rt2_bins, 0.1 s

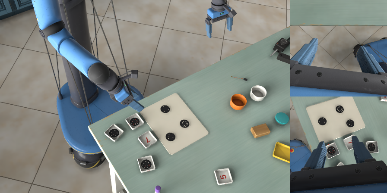R 472 -168 179, 44 41 -80, 85 -49 21, 61. L 467 401 150, 25 -3 -97, -44 -89 -9, 94. Base. Camera 989 -751 1342, -36 44 -82, 74 67 3

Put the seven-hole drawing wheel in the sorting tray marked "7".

0 122 116 115 138 129 122 134 128 128 128 128 128 128 0 128 128 128
